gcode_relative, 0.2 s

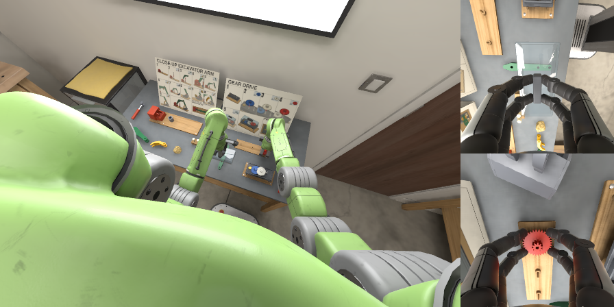R 541 -19 23, 0 0 -100, -100 -5 0, 29, tips 19 -23 147, 18 22 147, -18 25 147, -18 -24 146. L 384 199 156, 0 0 -100, -100 -4 0, 7, tips 19 11 146, 18 -12 146, -18 -11 146, -18 12 145. Base. Camera 89 24 865, 38 16 -91, 38 -93 0

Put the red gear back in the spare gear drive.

T1 G91 G1 X-0.1 Y0.1 Z0.6 A0.0 B0.0 C0.0 S11.4
T1 M100 (thumb) 0.0 4.5 -1.6
T1 M100 (index) 0.0 -6.6 -2.2
T1 M100 (middle) 0.0 -7.3 -2.3
T1 M100 (ring) 0.0 7.0 -2.1
T2 G91 G1 X0.0 Y0.0 Z0.0 A0.0 B0.0 C0.0 S0.0
